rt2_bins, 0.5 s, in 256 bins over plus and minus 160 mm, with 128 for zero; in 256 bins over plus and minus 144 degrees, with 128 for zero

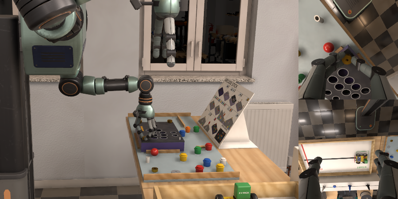R 330 -400 534, 0 0 -100, 0 100 0, 126, tips 0 -75 146, 12 74 147, -12 74 147. L 373 360 81, 0 0 -100, -73 68 0, 14, tips 0 15 144, 12 -15 146, -12 -17 146. Base. Camera 180 -1311 649, 12 96 -23, 99 -12 2

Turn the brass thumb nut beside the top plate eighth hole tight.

0 128 128 128 128 128 128 0 128 128 128 128 128 128 128 128 128 130 129 128 128 128 73 254 128 129 129 128 128 129 128 128 128 128 128 128
